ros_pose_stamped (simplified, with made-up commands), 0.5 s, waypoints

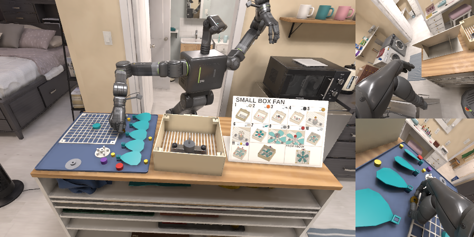R 274 -611 20, 0 0 -100, 91 -41 0, 9, tips 18 29 107, 18 63 109, 6 44 67, -10 41 60, -21 41 54. L 262 238 442, 0 0 -100, -100 0 0, 96, tips 15 12 123, 21 -106 124, 4 -106 125, -13 -107 122, -28 -104 102. Base. Camera 1128 -680 640, -76 35 -55, 40 92 3
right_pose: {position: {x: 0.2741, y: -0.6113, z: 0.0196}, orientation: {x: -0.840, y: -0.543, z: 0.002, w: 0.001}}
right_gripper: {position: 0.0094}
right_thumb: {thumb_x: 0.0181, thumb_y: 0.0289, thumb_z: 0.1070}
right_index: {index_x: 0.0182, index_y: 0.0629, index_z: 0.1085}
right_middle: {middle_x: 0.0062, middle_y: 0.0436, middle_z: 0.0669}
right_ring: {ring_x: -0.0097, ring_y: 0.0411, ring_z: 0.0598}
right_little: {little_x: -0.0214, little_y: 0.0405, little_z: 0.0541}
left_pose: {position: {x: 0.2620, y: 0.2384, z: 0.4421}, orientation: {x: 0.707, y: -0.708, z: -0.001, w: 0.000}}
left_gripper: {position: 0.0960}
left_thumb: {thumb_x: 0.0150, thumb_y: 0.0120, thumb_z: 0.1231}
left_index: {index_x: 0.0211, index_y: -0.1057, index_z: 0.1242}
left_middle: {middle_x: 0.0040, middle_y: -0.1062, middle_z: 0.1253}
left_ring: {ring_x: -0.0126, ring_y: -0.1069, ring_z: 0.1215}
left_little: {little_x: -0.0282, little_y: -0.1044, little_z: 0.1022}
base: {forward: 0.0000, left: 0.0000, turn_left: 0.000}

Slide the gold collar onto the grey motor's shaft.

right_pose: {position: {x: 0.3238, y: -0.5546, z: 0.0982}, orientation: {x: -0.840, y: -0.543, z: 0.001, w: 0.001}}
right_gripper: {position: 0.0000}
right_thumb: {thumb_x: 0.0177, thumb_y: 0.0308, thumb_z: 0.1055}
right_index: {index_x: 0.0187, index_y: 0.0579, index_z: 0.1060}
right_middle: {middle_x: 0.0062, middle_y: 0.0436, middle_z: 0.0673}
right_ring: {ring_x: -0.0098, ring_y: 0.0411, ring_z: 0.0597}
right_little: {little_x: -0.0209, little_y: 0.0405, little_z: 0.0540}
left_pose: {position: {x: 0.2617, y: 0.2389, z: 0.4421}, orientation: {x: 0.707, y: -0.708, z: -0.001, w: 0.000}}
